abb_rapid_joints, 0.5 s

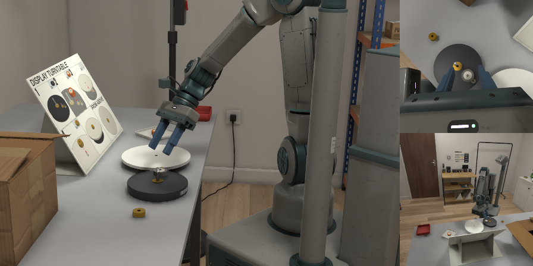R joints 31 7 36 130 45 50 -116, 409 152 104, 1 61 -79, 100 -3 -1, 50. Torso joints 330. Base. Camera -662 1036 580, 69 -66 -30, -69 -73 2
MoveAbsJ [31.0,7.1,35.6,129.9,45.3,50.4,-115.7], vmax, fine, tool0;
g_MoveTo 49.6;
Set_torso [330.1];
Set_base [0.0,0.0,0.0];

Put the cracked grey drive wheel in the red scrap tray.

MoveAbsJ [30.5,8.3,35.8,131.3,45.9,47.9,-117.9], vmax, fine, tool0;
